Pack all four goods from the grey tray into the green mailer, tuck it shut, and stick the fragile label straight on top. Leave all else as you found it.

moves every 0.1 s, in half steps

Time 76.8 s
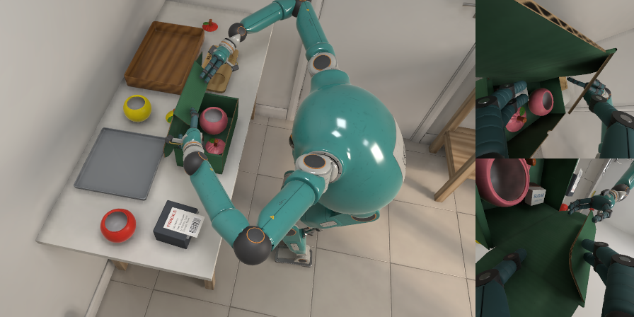C556 R472744501445534424524419447087t500447646i512549647m488553646e566720586 L462744447480536591532414541087t500553645i512449647m488450646e512715331

Rm500496500 L497504499499498498500t500495501
Rt500501500 Lt500495501
R501500504t500504500i500496500m500498500 L498500494499498496500t500497501i500504500m500505500
R513494525506494504500t500512500i500488500m500499500 L501494472498494488500t500499500i500512500m500512500
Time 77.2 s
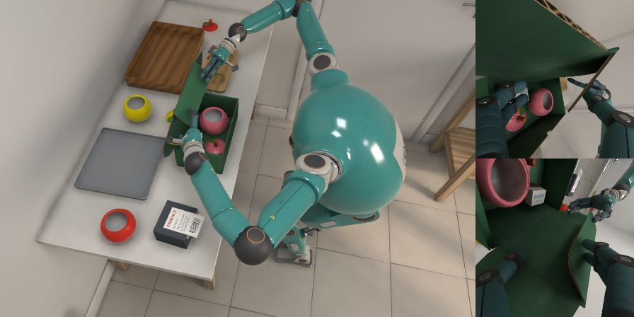C556 R472744502445534424523418447086t500449646i512550647m488553646e567720586 L462744447480536591530414541085t500553646i512450647m488451646e512715331

R529486549510488509500i500488500 L503484446495490479500i500512500m500512500
R541480564513484513500i500501500m500501500 L505478427494486470500i500512500m500512500
R542478568515480514500t500504500i500504500 L504474418494484468500i500512500m500512500
R534478562515480514500t500503500i500506500 L500476426495484466500i500512500m500512500
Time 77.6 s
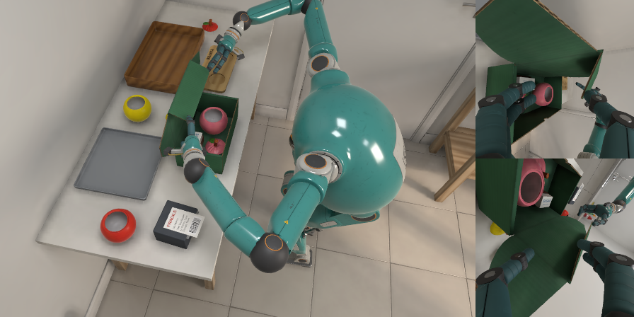C556 R480741514451537421536426443072t500459646i512544647m488553646e578717587 L463739433479543588509412546073t500554645i512464647m488465647e523713325

R523480556515480514500t500508500 L496480438495486466500i500512500m500512500
R512484549515480514500t500511500 L490482453495486466500t500494500i500501500m500501500
R506486542515480514500t500512500 L487482462493484467500t500489500i500502499m500501499
R500486538515480514500i500499500m500499500 L483484468494484468500i500505500m500504500
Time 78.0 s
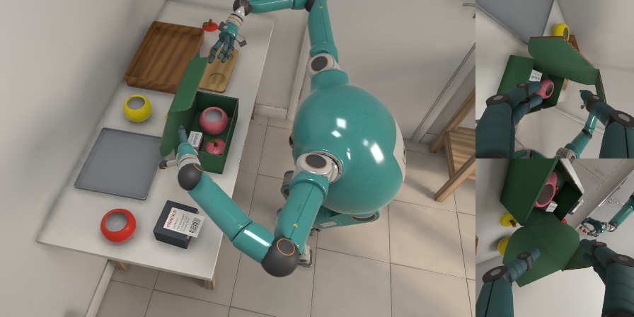C556 R484737525459541419552437442063t500470646i512546647m488553646e581715587 L461735421481552583481415549059t500548645i512471647m488472646e527712323

R494484534515482514500t500502499i500495500m500494501 L482484472494484468500t500488500i500505500m500505500
R491486530515482514500t500504500i500497500m500496500 L481486475495484466500t500488500i500504500
R491486530515480514500t500504500i500489500m500489500 L479486475495484466500t500488500i500503500m500502500
R491486530515480514500i500488500m500488500 L480486477495486468500t500488500
